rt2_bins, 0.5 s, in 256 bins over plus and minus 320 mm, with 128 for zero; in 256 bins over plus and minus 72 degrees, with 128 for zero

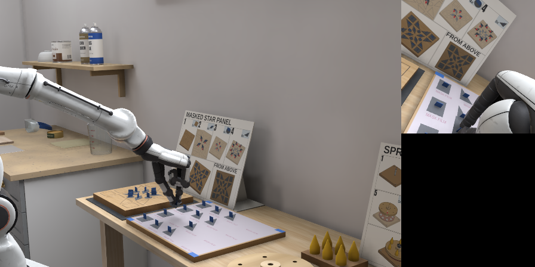R 541 -221 80, 10 -5 -99, 86 -50 11, 0, tips 21 58 177, 23 75 179, 9 64 89, -14 60 80, -31 60 72. Base. Camera -714 -1311 563, 78 61 -17, 61 -79 -3

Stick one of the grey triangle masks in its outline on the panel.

0 140 144 128 128 128 117 255 128 128 128 128 128 128 128 128 128 128 128 128 128 128 128 128 128 128
